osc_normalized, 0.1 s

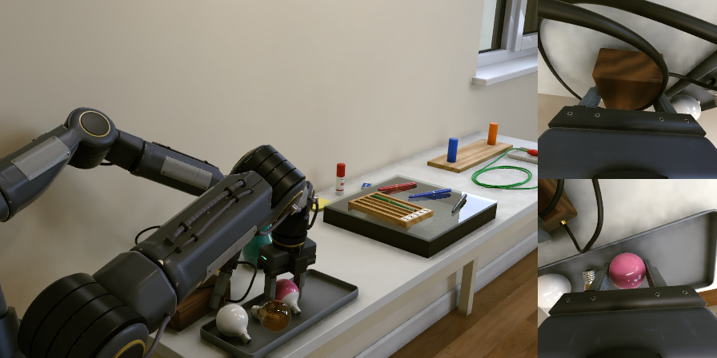R 633 2 27, 2 8 -100, 98 -20 0, 58. L 516 134 24, -51 -7 -86, 14 -99 0, 80. Camera -278 -789 696, 70 64 -33, 68 -73 2

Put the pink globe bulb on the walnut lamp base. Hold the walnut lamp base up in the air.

[-0.003, 0.001, 0.031, 0.000, 0.000, 0.000, -0.02, 0.000, 0.000, 0.000, 0.000, 0.000, 0.000, -0.27]
